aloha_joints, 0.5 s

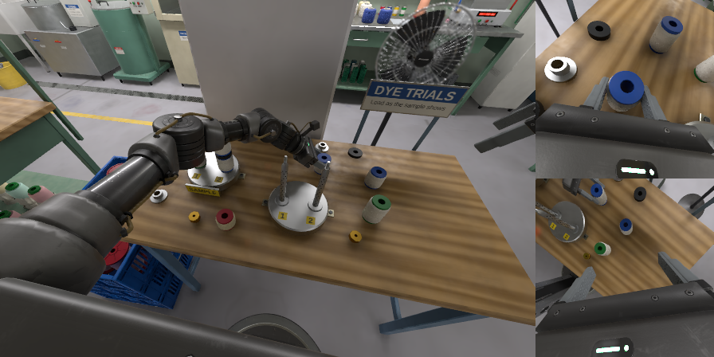R joints 140 54 -125 98 -66 32 -91, 545 -374 311, 27 33 -91, 76 -64 0, 110. L joints 79 6 -96 55 -30 18 -111, 688 -87 44, 20 -76 -61, -97 -25 0, 55. Torso joints 666. Base. Head 11 49. Camera 127 14 559, 65 12 -75, 19 -98 0
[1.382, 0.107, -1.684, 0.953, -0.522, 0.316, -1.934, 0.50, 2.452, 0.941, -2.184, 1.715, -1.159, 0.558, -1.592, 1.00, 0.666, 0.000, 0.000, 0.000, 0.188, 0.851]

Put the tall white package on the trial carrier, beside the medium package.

[1.402, 0.121, -1.673, 0.988, -0.538, 0.303, -1.917, 0.44, 2.435, 0.957, -2.168, 1.767, -1.135, 0.520, -1.551, 1.00, 0.666, 0.000, 0.000, 0.001, 0.187, 0.851]
